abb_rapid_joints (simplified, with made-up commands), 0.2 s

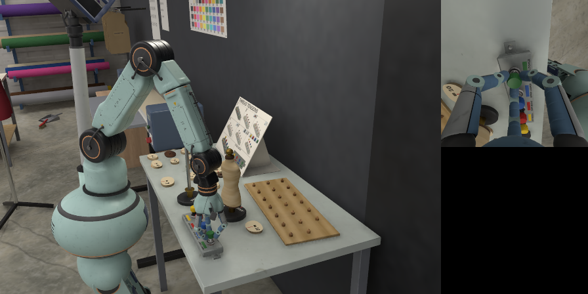R joints 49 31 124 7 24 165, 263 -306 59, 0 0 -100, -77 64 1, 21, tips 0 -19 146, 16 9 146, -16 9 146. Torso joints 321. Base. Camera -75 -1384 782, 32 88 -35, 93 -35 -5
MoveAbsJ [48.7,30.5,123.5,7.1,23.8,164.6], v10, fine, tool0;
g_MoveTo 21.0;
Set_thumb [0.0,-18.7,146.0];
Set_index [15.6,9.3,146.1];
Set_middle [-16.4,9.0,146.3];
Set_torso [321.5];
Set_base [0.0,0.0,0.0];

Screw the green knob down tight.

MoveAbsJ [48.7,30.5,123.5,7.1,23.8,164.1], v10, fine, tool0;
g_MoveTo 6.7;
Set_thumb [0.0,-15.7,144.0];
Set_index [12.6,7.3,144.1];
Set_middle [-12.4,7.0,144.3];
Set_base [0.2,0.0,0.0];
